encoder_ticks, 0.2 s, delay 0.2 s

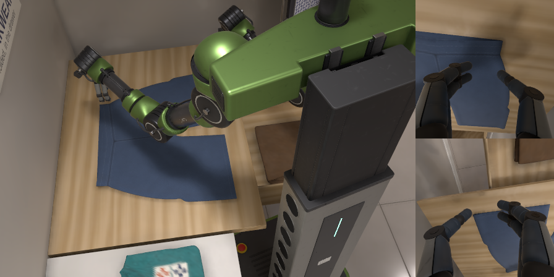R joints -22 28 87 -25 -84 -144, 645 -38 294, -1 0 -100, -95 31 0, 45, tips 0 -32 145, 12 30 146, -12 30 146. L joints 27 36 73 26 -78 140, 671 473 281, -1 0 -100, 97 -25 -1, 44, tips 0 31 146, 12 -30 147, -12 -30 147. Torso joints 610. Base. Camera -561 487 1453, 58 -19 -79, -38 -93 -5
1794,2369,3042,1765,1094,409,45,0,-32,145,12,30,146,-12,30,146,2359,2454,2875,2343,1161,3637,44,0,31,146,12,-30,147,-12,-30,147,610,0,0,2048

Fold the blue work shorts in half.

1758,2449,2848,1749,1196,473,45,0,-32,145,12,30,146,-12,30,146,2360,2502,2724,2359,1254,3580,44,0,31,146,12,-30,147,-12,-30,147,610,0,0,2048
